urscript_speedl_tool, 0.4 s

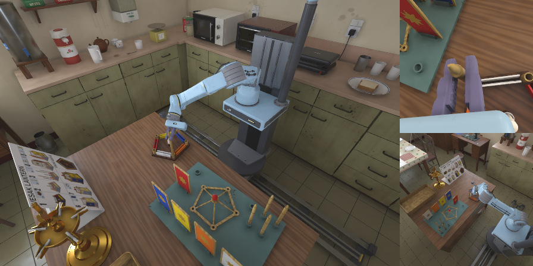R -182 668 683, -24 52 -82, -96 0 28, 11. Base. Camera 843, -2 69 73, 100 3 0

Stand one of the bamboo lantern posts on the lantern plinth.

speedl(in_tool([-0.032, 0.000, 0.020, 0.00, 0.00, 0.00]), a=5)
rq_move(255)
set_base([0.000, 0.000, 0.000])
